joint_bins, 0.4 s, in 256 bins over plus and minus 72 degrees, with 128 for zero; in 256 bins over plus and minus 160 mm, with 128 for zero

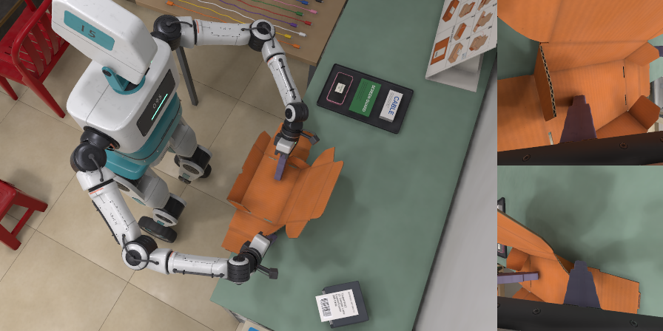R joints 57 35 -45 64 91 -80 26, 600 -171 905, 12 64 -76, -12 -75 -65, 0. L joints 74 35 -86 81 105 -58 38, 527 48 877, 2 -58 -81, 0 -81 58, 0. Torso joints 374. Base. Camera 738 -504 2422, -19 33 -93, 91 42 -4

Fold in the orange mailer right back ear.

122 131 126 153 123 133 149 0 128 128 128 128 128 128 128 0 128 128 128 128
